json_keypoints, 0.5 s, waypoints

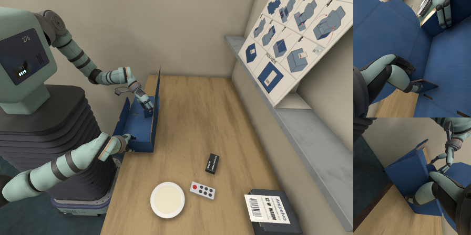R 440 -128 823, 34 8 -94, -1 100 8, 5, tips 12 31 103, 17 49 104, 4 50 104. L 478 78 871, 26 -2 -97, -73 65 -21, 34, tips 13 -15 104, 18 -61 105, 3 -62 105. Base. Camera 619 -539 1405, 1 73 -68, 100 2 3
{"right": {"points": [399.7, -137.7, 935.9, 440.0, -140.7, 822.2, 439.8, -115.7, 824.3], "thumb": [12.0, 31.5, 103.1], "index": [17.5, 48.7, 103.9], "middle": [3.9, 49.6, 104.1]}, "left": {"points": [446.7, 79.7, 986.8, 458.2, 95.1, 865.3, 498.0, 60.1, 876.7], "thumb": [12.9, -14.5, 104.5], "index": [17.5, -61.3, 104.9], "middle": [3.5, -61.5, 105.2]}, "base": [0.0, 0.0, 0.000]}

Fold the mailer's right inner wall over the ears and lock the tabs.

{"right": {"points": [400.8, -137.8, 930.8, 441.4, -138.2, 817.4, 441.1, -118.3, 819.0], "thumb": [13.7, 41.0, 100.0], "index": [17.7, 45.4, 102.1], "middle": [3.9, 46.8, 103.0]}, "left": {"points": [418.1, 76.6, 1035.3, 416.0, 83.5, 911.5, 468.2, 50.6, 924.8], "thumb": [12.8, -12.2, 103.9], "index": [17.6, -66.1, 104.9], "middle": [3.5, -66.4, 105.2]}, "base": [-0.6, -0.9, 0.000]}
